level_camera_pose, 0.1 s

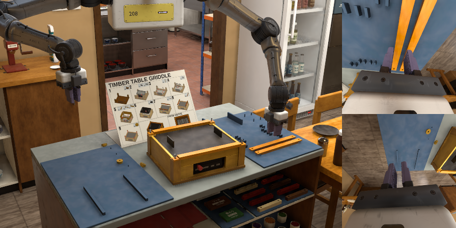R -351 515 1390, 0 100 0, 78 0 63, 15. L 458 771 1660, 0 100 0, 51 0 -86, 28. Base. Camera 846, 0 38 92, 100 0 0
R412629598500600500578500563015 L614693665500600500551500414028 B500500500

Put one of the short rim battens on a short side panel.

L614700665
